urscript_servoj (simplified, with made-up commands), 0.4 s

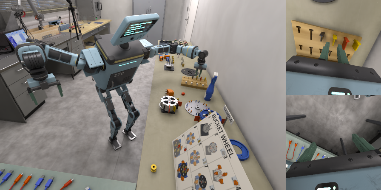R joints 75 125 -37 110 117 -93 -3, 274 -577 240, 0 0 -100, 0 100 0, 110. L joints 108 87 -76 77 89 -91 -67, 421 663 70, 0 0 -100, 84 54 0, 24. Torso joints 355. Base. Camera 1066 -606 708, -62 54 -57, 64 77 3
right: servoj([1.3061, 2.1764, -0.6453, 1.9133, 2.0400, -1.6210, -0.0461])
right: rq_move(0)
left: servoj([1.8779, 1.5121, -1.3207, 1.3462, 1.5536, -1.5843, -1.1693])
left: rq_move(200)
set_torso([0.355])
set_base([0.000, 0.000, 0.0000])

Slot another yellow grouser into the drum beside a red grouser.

left: servoj([1.8469, 1.5096, -1.3356, 1.3458, 1.5602, -1.5384, -1.1708])
set_base([0.000, 0.000, 0.0002])
